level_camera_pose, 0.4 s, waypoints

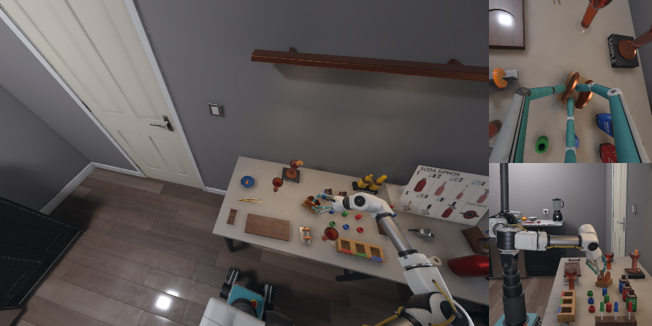R 411 910 402, -36 87 34, 69 1 72, 24, tips 0 -18 199, 16 9 199, -16 9 199. Base. Camera 982, 0 78 62, 100 1 0
R603727351464587534569501572024t500500500i500500500m500500500 B500500500

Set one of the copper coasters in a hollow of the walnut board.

R603727351464587534569501572013t500507500i496498500m504498500
